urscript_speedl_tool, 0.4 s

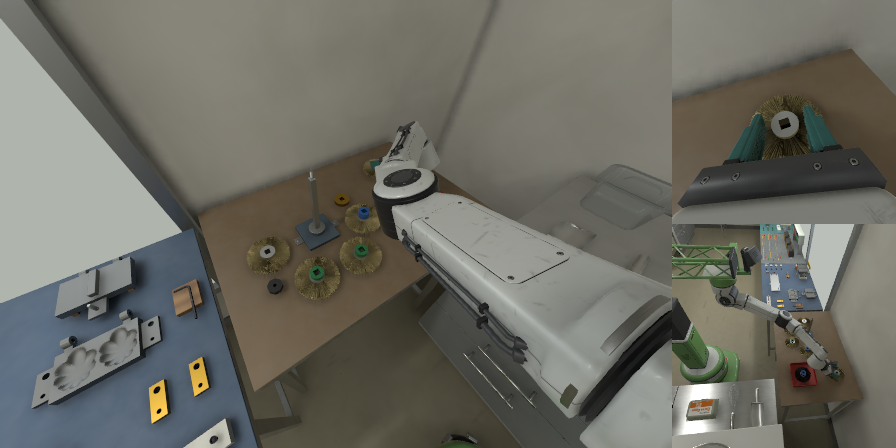R 167 492 712, -34 57 75, 91 -1 42, 54. Base. Head -31 50. Camera 530, 0 77 64, 100 0 0

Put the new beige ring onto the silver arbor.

speedl(in_tool([-0.004, -0.002, 0.015, 0.00, 0.00, 0.01]), a=5)
rq_move(177)
set_base([0.000, 0.000, 0.000])
set_head([0.00, 0.00])
